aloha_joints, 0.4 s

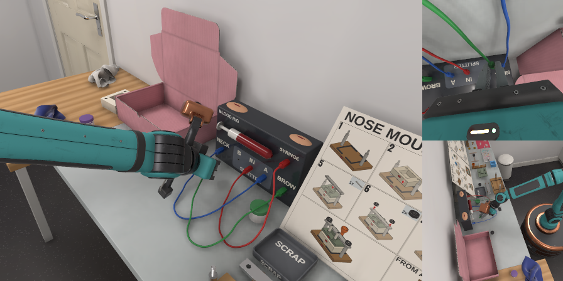R joints -10 -1 119 57 21 -69, 742 189 57, 67 42 -61, -53 85 0, 13. Camera 470 -371 554, 36 75 -56, 91 -42 3
[-0.177, -0.021, 2.082, 0.986, 0.363, -1.197, 0.12]

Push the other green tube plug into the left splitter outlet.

[-0.227, 0.020, 2.049, 0.403, 0.165, -0.448, 0.00]
